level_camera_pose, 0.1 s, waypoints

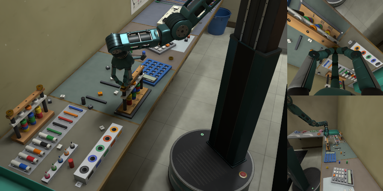R -87 815 1093, 0 100 -1, -32 -1 -95, 9, tips 0 -12 153, 11 7 153, -11 7 153. Base. Camera 1008, 0 63 77, 100 0 0
R478704523500600499468499405009t500500500i500500500m500500500 B500500500

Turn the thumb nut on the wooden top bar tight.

R478703523501600499538499407011t500498500
